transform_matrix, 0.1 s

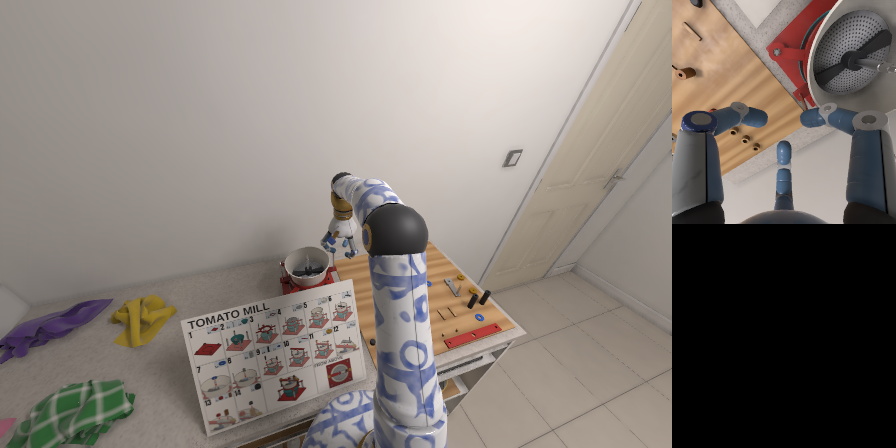R 577 -67 1097, 1 1 -100, 94 34 1, 40, tips 0 -28 132, 24 14 133, -24 14 132. Base. Camera 24 125 1621, 78 -24 -57, -30 -96 0
matrix: -0.342 0.940 0.011 0.577 0.940 0.342 0.007 -0.067 0.002 0.013 -1.000 1.097; gripper: 0.040; thumb: 0.000 -0.028 0.132; index: 0.024 0.014 0.133; middle: -0.024 0.014 0.132
base: 0.000 0.000 0.000

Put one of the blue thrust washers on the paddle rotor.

matrix: -0.399 0.917 0.009 0.566 0.917 0.399 0.003 -0.126 -0.001 0.010 -1.000 1.073; thumb: 0.000 -0.028 0.133; index: 0.024 0.014 0.132
